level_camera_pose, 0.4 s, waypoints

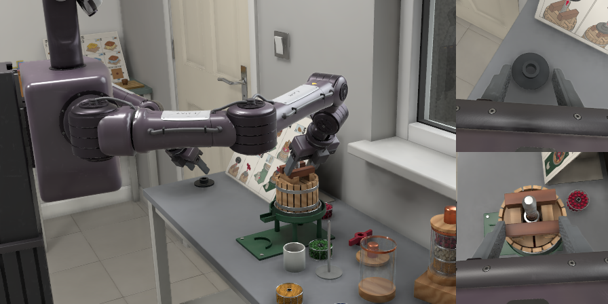R 161 561 1510, -27 79 56, 90 0 43, 71. L -132 706 1935, 42 76 49, 76 0 -65, 56. Base. Camera 769, -2 32 95, 100 5 0
R540640627473579556590500543071 L467676734542576549576500435056 B500500500

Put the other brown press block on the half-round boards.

R540640628473579556590500544060 L470686737541577549577500436056
